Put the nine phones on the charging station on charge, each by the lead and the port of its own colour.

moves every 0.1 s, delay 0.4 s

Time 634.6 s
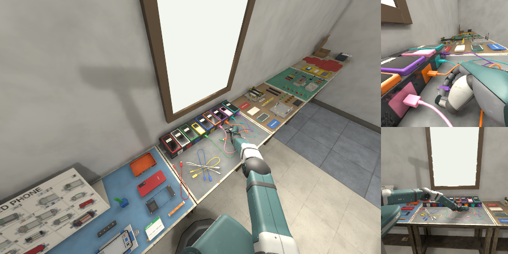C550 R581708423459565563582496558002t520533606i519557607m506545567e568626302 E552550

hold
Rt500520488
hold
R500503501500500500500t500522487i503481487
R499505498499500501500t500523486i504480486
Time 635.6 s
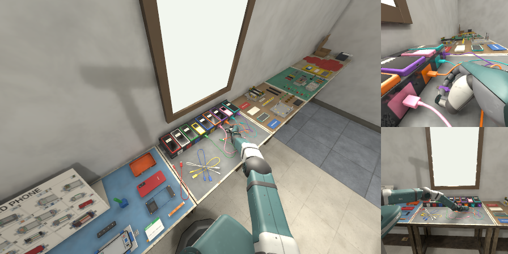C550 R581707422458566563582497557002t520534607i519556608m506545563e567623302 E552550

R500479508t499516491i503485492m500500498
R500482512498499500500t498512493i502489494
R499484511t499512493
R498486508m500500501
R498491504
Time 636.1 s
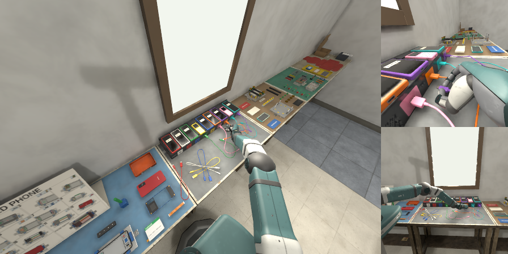C550 R580700422458568560581499559002t520534607i518556609m507545562e567615302 E552550

R499497501
hold
hold
R497494506499500501500
R495489512499501503500
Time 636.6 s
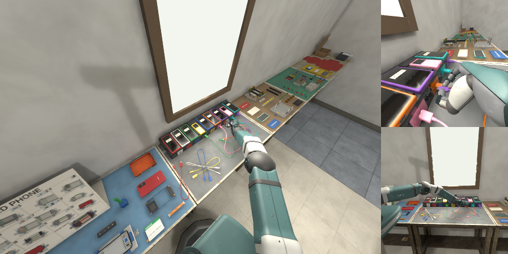C550 R579695425457569558581500559002t519534607i518556609m507545562e566614302 E552550

R494491511
R496496507500500501500t500513493i502488493
R497499504t500512493i502489493
R498500503t500512494
R498499501
Rt504511494
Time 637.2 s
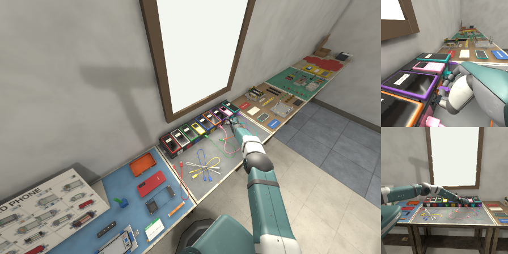C550 R577692429456569558581503559002t519534607i520556609m507545562e565617302 E552550

R499498500
hold
R499499501500500500500t506511494i494490493
R499500501t507513492i495488491
Rt507516491i496485489
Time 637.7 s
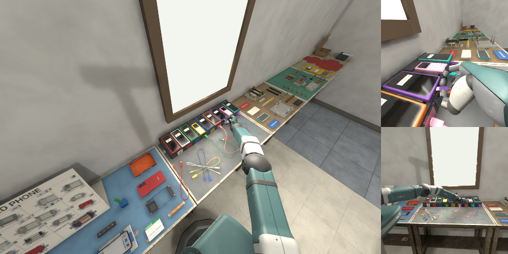C550 R576692430455568558581503559000t515535607i527554609m507545562e565619302 E552550

Rt505517490i500483488
Rt503515492i502487492
Rt501512493i501490494
Ri502491494
hold
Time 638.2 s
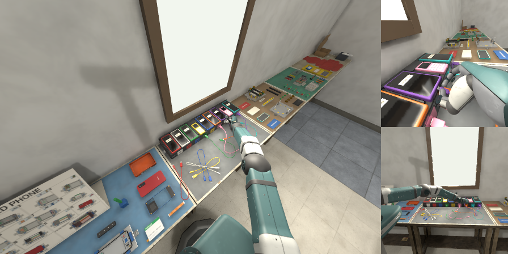C550 R576691430455568558581503559002t520534607i519556609m507545562e565619302 E552550

R501500499
R502501497501500499500
R504501495
R504501494501500499500t501513493i502489493
R505502493501500498500t501512494i501490494
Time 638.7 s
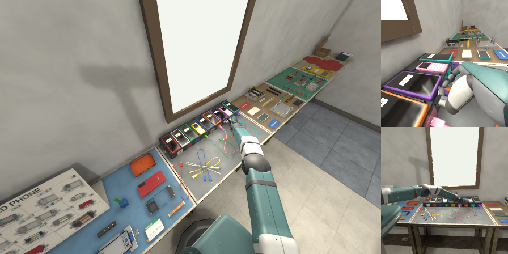C550 R576692430455568558581503559002t521534607i519556609m507545562e565619302 E552550

R505505492502499498500
R507507490501500498500
R508508489501501499500
R508509488
R508511488500501500500
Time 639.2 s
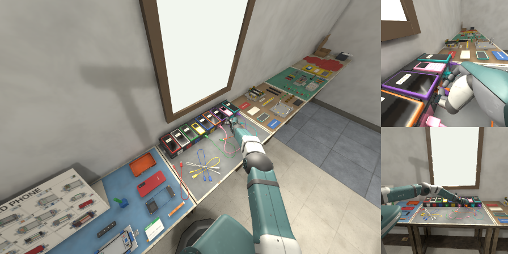C550 R578693427457568559581500559002t521534607i518556609m507545562e566615302 E552550

R508513489499501500500
R508516489500501500500
R507517490500501500500
R506518491500501500500
R505515493500501500500
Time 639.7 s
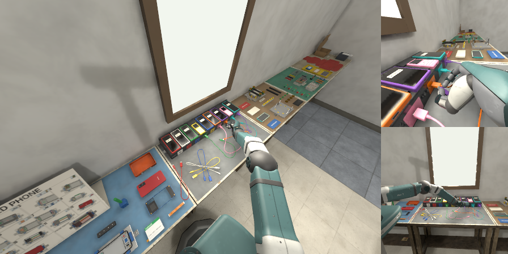C550 R582698421459568560582498558002t521534607i519556609m507545562e568613302 E552550

R504512495
R502506498
hold
Rt499513493i502489493
Rt499515491i502487491
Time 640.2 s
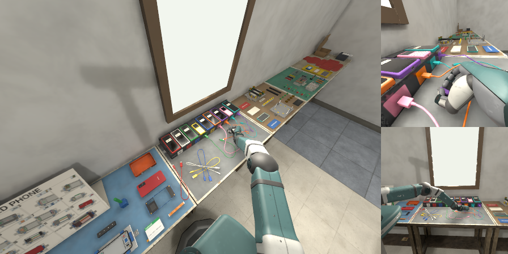C550 R585706417460568561582498557002t521534607i519556609m507545562e569616301 E552550

Rt500517491i503486491
Rt499508496i500493496
R500502500t501500500i499500500
Rt500497500i500503500
Rt500495500i500505500
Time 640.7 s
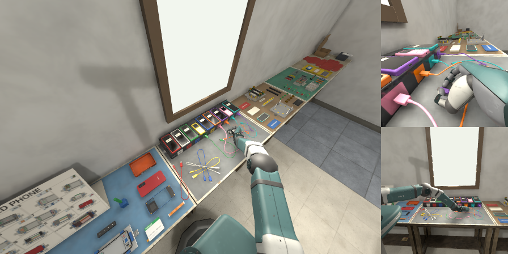C550 R585706417460568561583498556002t521534607i520555609m507545562e570616301 E552550

Rt498489500i499514499m500499503
Rt497490500i499511499m500499506
Rt497497499
Ri499501500m499500506
R500495499m499500506
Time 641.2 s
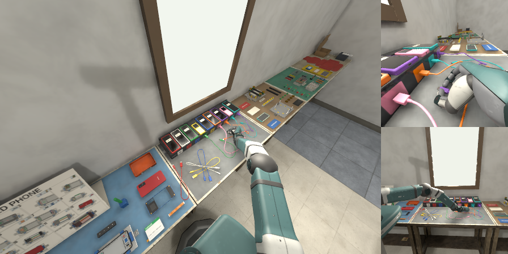C550 R585707417460568561583498556007t521530608i519559609m507545562e570617301 E552550

R500489498
R500483498499500500500t499501500m500499503
R500480497498500500500
R501475495496499498500m500500501
R502469492494497496500
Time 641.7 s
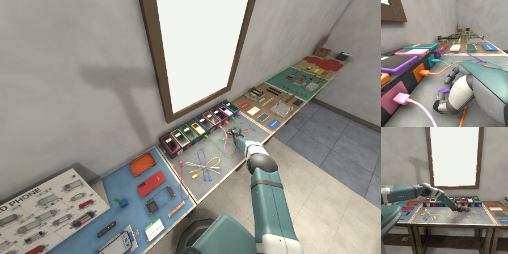C550 R585705417460568561583498556016t518525607i517568608m506544572e570614301 E552550

R504469492491495494500
R506475493489493492500
R508484495488492491500
R509491497488490490500
R510495498488489489500
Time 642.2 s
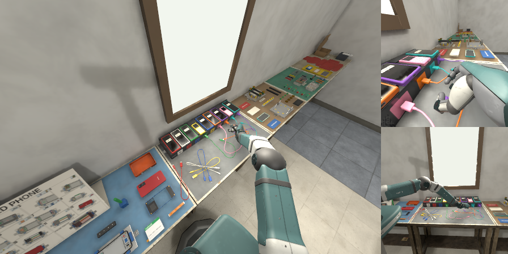C550 R586693414461574555581499559015t517526607i517568608m506544574e570599299 E552550

R510497498489488489500
R509497498490488490500
R509497498491488490500
R509497498491487489500
R509497498492486489500
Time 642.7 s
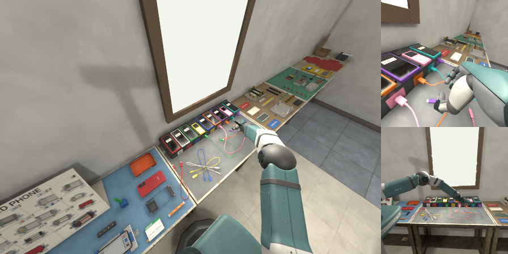C550 R591688411470591530568499573015t517526607i517568608m506544574e572596298 E552550

R508498499493486489500
R508497499494486490500
R507498499495486489500
R507498498496485489500
R507498499496485489500
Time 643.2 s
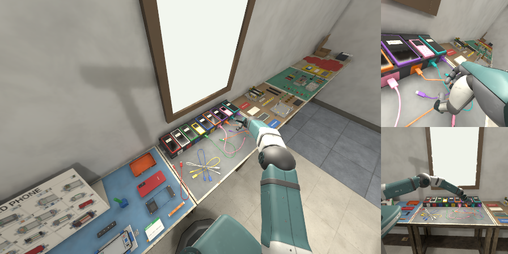C550 R596687409482598511551500586015t517526607i517568608m506544574e573600299 E552550

R507497499497486489500
R508498500498486489500
R508498500499485488500
R508498501499485488500
R508497502500486488500
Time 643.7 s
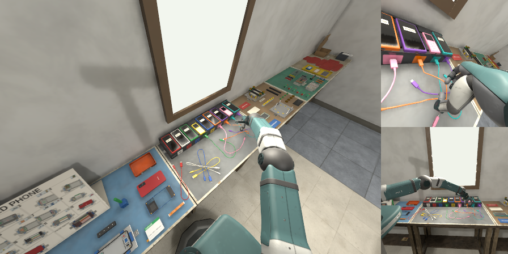C550 R600686408500600500527500596015t517526607i517568608m506544574e574603299 E552550

R509498503501487488500
R510498504501487487500
R510498506502487487500
R511497508503487487500
R512497509504488486500
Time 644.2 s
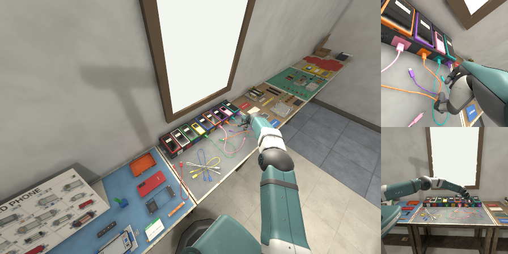C550 R605684409521598501500499600015t517526607i517568608m506544574e575603299 E552550

R512497509504488486500
R512498509505489486500
R513498510506490485500
R514498510507491485500
R514497510508492485500
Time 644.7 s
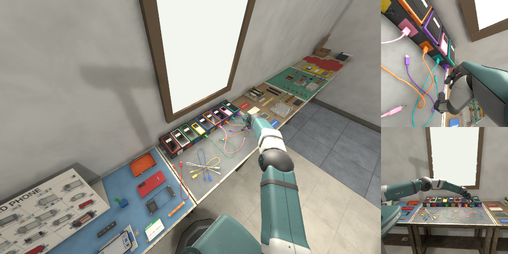C550 R612683413543589513477497597015t517526607i517568608m506544574e576606299 E552550

R510498508506494489500
R505499503503497494500
hold
hold
R497501499500500501500t500501500i500499500
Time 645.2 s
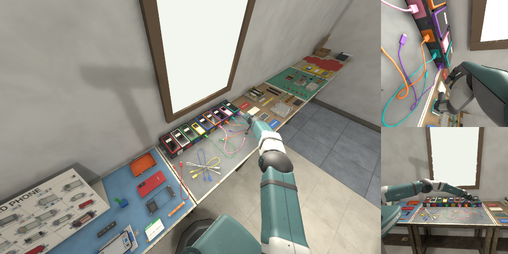C550 R619681419561573530460495592015t517526607i517568608m506544574e577609299 E552550

R484504492498501505500t500503499i500497499
R469506484495502509500t501511495i502489495m500500498
R461507479494502511500t501504499i501496499m501500500
R459508478494503511500t501512495i502489495m500500498
R460509478494504512500t500498501i500500501m500500501
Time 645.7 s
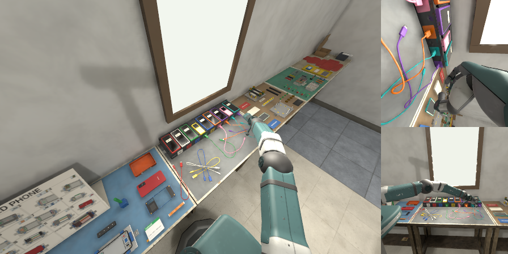C550 R619681419562571532459495591015t517526607i517568608m506544574e576607299 E552550

R459508479494504512500t500507497i501491497m500500499
R459508479495505512500t500493504i499506504m500500502
R462508480495505511500
R476505487497503507500
R491501495
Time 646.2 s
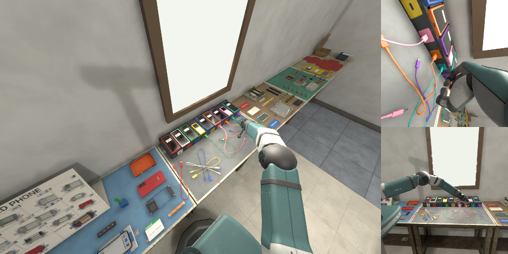C550 R598686408548585522464496593000t518536603i519558604m506543573e569592298 E552550

hold
hold
hold
hold
R498515499
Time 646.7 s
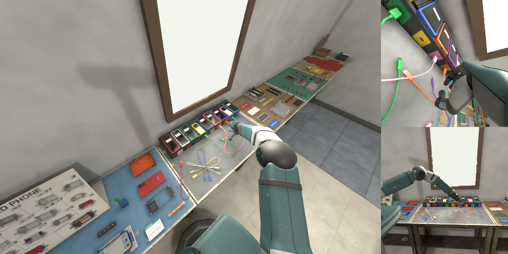C550 R585689401538591515470497595008t518530607i518563608m506544574e565587297 E552550

R497529498
R496537498499499500500
R496533498
R497525498
R498517499
R500510500
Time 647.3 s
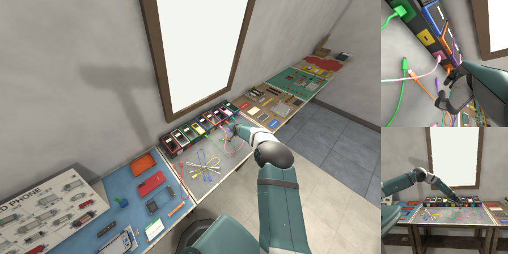C550 R584696401538591515469497595009t518530607i518563608m506544574e565594299 E552550

R500508500
R500504500
hold
hold
Rt500505500i500495500
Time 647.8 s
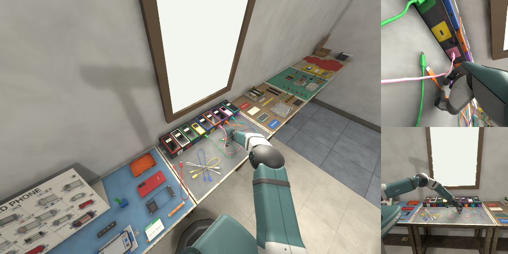C550 R583707400538591515469497595009t518530607i518563608m506544574e565600300 E552550

R500503500
R500504500i500495500
R500505499i500495500
hold
R501506498t500502500i500495500
Rt501497500i501495500
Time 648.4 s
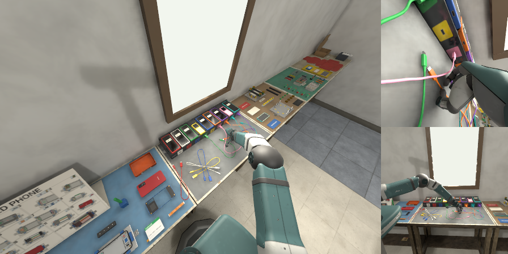C550 R583707401538591515469497595003t517534606i518560608m506544574e565601301 E552550

hold
R501507497i500496500
Ri500496501
hold
Ri500499501
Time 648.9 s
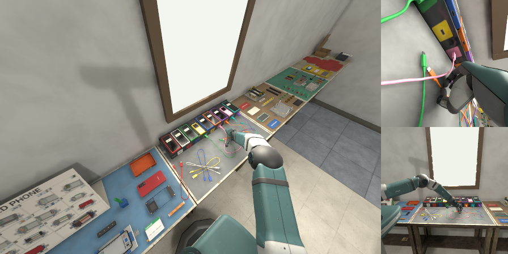C550 R583707401538591516469497595000t518534606i519555607m506544574e565601301 E552550

Rt500505498i501496498m500500499
Rt501511496i502492495m500500497
Rt501514494i502488493
Rt501511495m500500497
Ri501489495m500500497
Rt501511494i501489494m500500497
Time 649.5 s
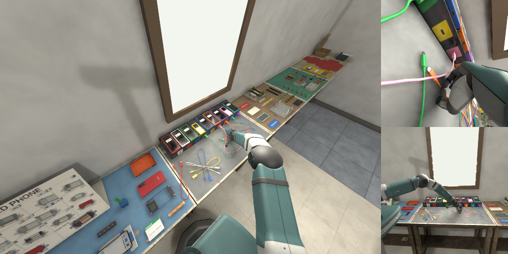C550 R583707401538591516469497595000t518537604i520551605m506543573e565601301 E552550

Ri502488494m500500497
Rt501512493m500500497
R503505498m500500497
R507502499499501500500t502513493m500500497
R513500500498502501500i503488493m500500497
